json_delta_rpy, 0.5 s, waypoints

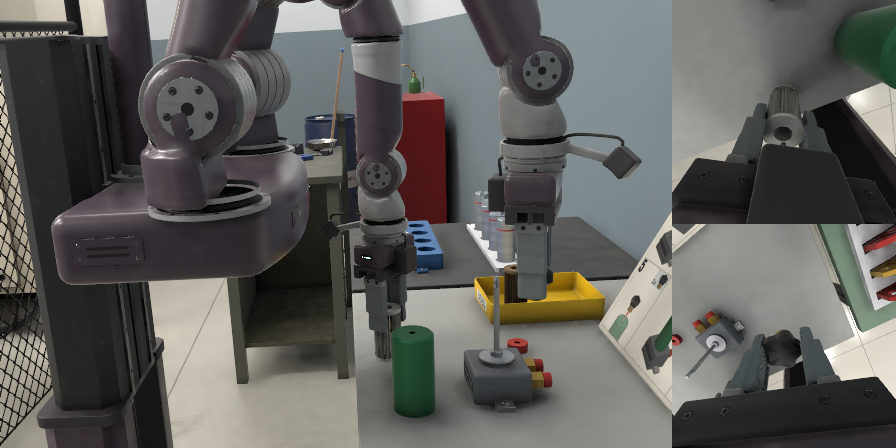R 406 -199 234, 1 0 -100, -34 -94 -1, 37. L 257 80 87, 0 0 -100, -58 -81 0, 40. Base. Camera 216 -947 496, -3 97 -24, 100 1 -6

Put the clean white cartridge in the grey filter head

{"right": {"position": {"x": -0.3, "y": 0.0, "z": 0.3}, "grip": 0.28}, "left": {"position": {"x": 42.4, "y": -22.2, "z": 122.8}, "rotation": {"roll": 0.1, "pitch": -0.1, "yaw": 0.5}, "grip": 0.33}, "base": {"forward": -0.1, "left": 0.0, "turn_left": 0.0}}
